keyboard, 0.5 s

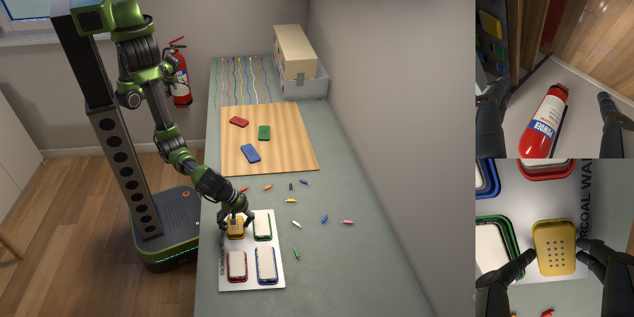R -58 919 672, -3 100 0, -100 -3 -4, 59, tips 0 -36 144, 12 40 146, -12 40 146. L -429 947 1724, 18 88 45, -89 33 -30, 126, tips 0 75 145, 12 -74 147, -12 -74 147. Base. Camera 1813, -4 67 75, 100 6 0

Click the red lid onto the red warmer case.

R> d1 r30 w47 q4 z5 thumb 0 -3 1 index 0 -1 0 middle 0 -1 0
